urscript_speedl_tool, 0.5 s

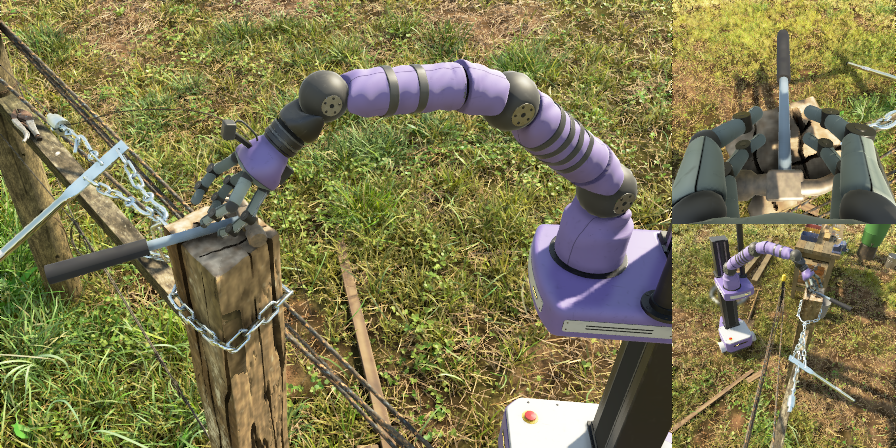R -202 628 837, -71 65 -28, -37 0 93, 46, tips 18 -31 147, 18 31 147, -18 31 147, -18 -31 147. Camera 1917, -1 61 79, 100 1 0

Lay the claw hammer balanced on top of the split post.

speedl(in_tool([-0.001, 0.000, -0.188, 0.00, 0.00, 0.00]), a=5)
rq_move(70)
set_thumb([0.000, -0.043, 0.000])
set_index([0.000, 0.043, 0.000])
set_middle([0.000, 0.041, -0.001])
set_ring([0.000, -0.043, -0.001])
